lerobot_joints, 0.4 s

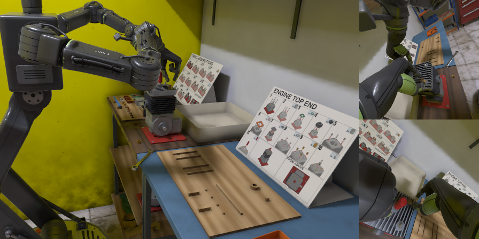R joints 76 25 -68 108 42 -95 70, 522 -40 269, 7 5 -100, 100 2 7, 6, tips 14 33 124, 16 62 125, 7 45 63, -10 43 56, -22 42 51. L joints 110 44 -114 112 109 -29 -8, 446 46 261, 1 -18 -98, -40 90 -17, 6, tips 16 -34 124, 15 -63 126, 6 -46 63, -10 -42 56, -22 -42 51. Torso joints 471. Base. Camera 102 -1226 559, 34 87 -35, 94 -35 4
{"right_j1.pos": 75.7, "right_j2.pos": 25.0, "right_j3.pos": -67.8, "right_j4.pos": 108.0, "right_j5.pos": 42.3, "right_j6.pos": -94.5, "right_j7.pos": 70.4, "right_grip.pos": 6, "right_thumb_x.pos": 13.7, "right_thumb_y.pos": 32.5, "right_thumb_z.pos": 124.2, "right_index_x.pos": 15.8, "right_index_y.pos": 62.3, "right_index_z.pos": 125.2, "right_middle_x.pos": 6.7, "right_middle_y.pos": 44.6, "right_middle_z.pos": 62.9, "right_ring_x.pos": -10.1, "right_ring_y.pos": 43.5, "right_ring_z.pos": 55.6, "right_little_x.pos": -22.1, "right_little_y.pos": 42.2, "right_little_z.pos": 50.8, "left_j1.pos": 109.9, "left_j2.pos": 44.2, "left_j3.pos": -113.9, "left_j4.pos": 112.2, "left_j5.pos": 108.9, "left_j6.pos": -29.4, "left_j7.pos": -7.8, "left_grip.pos": 6, "left_thumb_x.pos": 16.4, "left_thumb_y.pos": -33.6, "left_thumb_z.pos": 123.6, "left_index_x.pos": 15.5, "left_index_y.pos": -63.2, "left_index_z.pos": 126.0, "left_middle_x.pos": 6.1, "left_middle_y.pos": -45.5, "left_middle_z.pos": 62.6, "left_ring_x.pos": -10.5, "left_ring_y.pos": -42.4, "left_ring_z.pos": 56.1, "left_little_x.pos": -21.9, "left_little_y.pos": -41.6, "left_little_z.pos": 51.1, "t1.pos": 471.4, "forward.pos": 0.0, "left.pos": 0.0, "turn_left.pos": 0.0}

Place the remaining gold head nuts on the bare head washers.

{"right_j1.pos": 72.3, "right_j2.pos": 37.7, "right_j3.pos": -64.2, "right_j4.pos": 126.5, "right_j5.pos": 48.6, "right_j6.pos": -93.3, "right_j7.pos": 66.6, "right_grip.pos": 11, "right_thumb_x.pos": 14.7, "right_thumb_y.pos": 29.0, "right_thumb_z.pos": 123.9, "right_index_x.pos": 14.8, "right_index_y.pos": 64.6, "right_index_z.pos": 125.3, "right_middle_x.pos": 6.7, "right_middle_y.pos": 43.8, "right_middle_z.pos": 69.6, "right_ring_x.pos": -10.0, "right_ring_y.pos": 40.7, "right_ring_z.pos": 62.1, "right_little_x.pos": -21.2, "right_little_y.pos": 39.7, "right_little_z.pos": 56.6, "left_j1.pos": 120.5, "left_j2.pos": 53.3, "left_j3.pos": -124.3, "left_j4.pos": 126.7, "left_j5.pos": 77.7, "left_j6.pos": -30.2, "left_j7.pos": 34.5, "left_grip.pos": 11, "left_thumb_x.pos": 14.9, "left_thumb_y.pos": -28.9, "left_thumb_z.pos": 124.0, "left_index_x.pos": 15.4, "left_index_y.pos": -64.9, "left_index_z.pos": 126.1, "left_middle_x.pos": 6.1, "left_middle_y.pos": -43.5, "left_middle_z.pos": 69.8, "left_ring_x.pos": -10.4, "left_ring_y.pos": -40.1, "left_ring_z.pos": 62.5, "left_little_x.pos": -21.0, "left_little_y.pos": -39.3, "left_little_z.pos": 57.7, "t1.pos": 471.3, "forward.pos": 0.0, "left.pos": 0.0, "turn_left.pos": 0.0}
